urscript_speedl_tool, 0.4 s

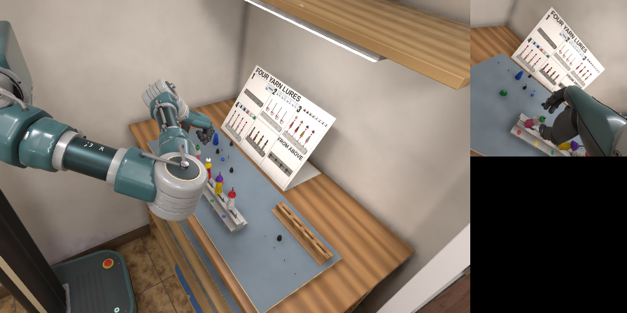R -65 591 732, 7 100 -5, 83 -3 56, 30, tips 15 24 124, 24 69 125, 6 69 125, -10 40 65, -22 40 58. Camera 750, 6 66 75, 100 -10 0

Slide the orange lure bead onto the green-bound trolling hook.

speedl(in_tool([-0.057, 0.042, -0.083, 0.00, 0.01, -0.30]), a=5)
rq_move(176)
set_thumb([0.000, 0.000, 0.000])
set_index([0.000, 0.000, 0.000])
set_middle([0.000, 0.000, 0.000])
set_ring([0.000, 0.000, 0.000])
set_little([0.002, 0.001, 0.002])
